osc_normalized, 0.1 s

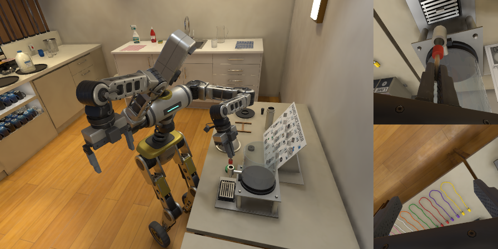R 345 -429 515, 0 0 -100, -10 100 0, 110. L 447 30 270, 34 0 -94, 0 100 -1, 7. Base. Camera 871 -606 941, -62 56 -55, 71 70 -8

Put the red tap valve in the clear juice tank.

[0.000, 0.000, 0.000, 0.000, 0.000, 0.000, -1.00, 0.003, 0.001, -0.031, 0.000, 0.000, 0.000, 1.00, 0.000, 0.000, 0.000]
